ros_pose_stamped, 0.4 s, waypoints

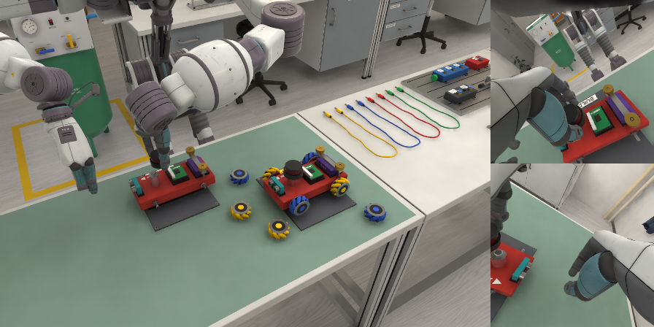R 565 -438 133, -1 1 -100, 100 -10 -1, 4, tips 21 41 154, 24 76 155, 8 54 93. L 564 -255 142, -1 1 -100, 100 -2 -1, 41, tips 21 -25 153, 34 -86 155, 8 -88 154. Base. Camera 1369 -455 780, -67 38 -64, 50 86 -1
right_pose: {position: {x: 0.5652, y: -0.4375, z: 0.1328}, orientation: {x: -0.740, y: -0.672, z: 0.000, w: 0.008}}
right_gripper: {position: 0.0038}
right_thumb: {thumb_x: 0.0210, thumb_y: 0.0408, thumb_z: 0.1538}
right_index: {index_x: 0.0236, index_y: 0.0757, index_z: 0.1553}
right_middle: {middle_x: 0.0082, middle_y: 0.0542, middle_z: 0.0930}
left_pose: {position: {x: 0.5640, y: -0.2549, z: 0.1418}, orientation: {x: -0.713, y: -0.702, z: -0.002, w: 0.008}}
left_gripper: {position: 0.0414}
left_thumb: {thumb_x: 0.0208, thumb_y: -0.0250, thumb_z: 0.1530}
left_index: {index_x: 0.0342, index_y: -0.0861, index_z: 0.1551}
left_middle: {middle_x: 0.0080, middle_y: -0.0876, middle_z: 0.1540}
base: {forward: 0.0000, left: 0.0000, turn_left: 0.000}

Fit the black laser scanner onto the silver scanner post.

right_pose: {position: {x: 0.5653, y: -0.4374, z: 0.1335}, orientation: {x: -0.740, y: -0.673, z: -0.001, w: 0.008}}
right_thumb: {thumb_x: 0.0209, thumb_y: 0.0401, thumb_z: 0.1538}
right_index: {index_x: 0.0229, index_y: 0.0763, index_z: 0.1552}
right_middle: {middle_x: 0.0082, middle_y: 0.0541, middle_z: 0.0930}
left_pose: {position: {x: 0.5652, y: -0.2800, z: 0.1320}, orientation: {x: -0.712, y: -0.702, z: -0.003, w: 0.002}}
left_gripper: {position: 0.0268}
left_thumb: {thumb_x: 0.0267, thumb_y: -0.0721, thumb_z: 0.1358}
left_index: {index_x: 0.0305, index_y: -0.0593, index_z: 0.1467}
left_middle: {middle_x: 0.0076, middle_y: -0.0658, middle_z: 0.1458}
base: {forward: 0.0000, left: 0.0001, turn_left: 0.000}
